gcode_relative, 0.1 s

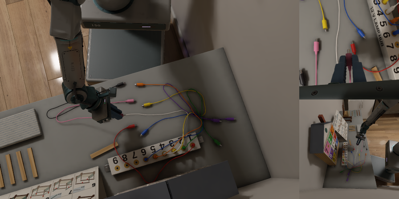R 525 40 87, 19 53 -83, 94 15 31, 10. Camera 726 166 1309, -21 -1 -98, -3 100 -1

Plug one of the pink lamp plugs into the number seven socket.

G91 G1 X14.7 Y5.5 Z11.4 A-2.6 B-6.6 C1.6 S0.3
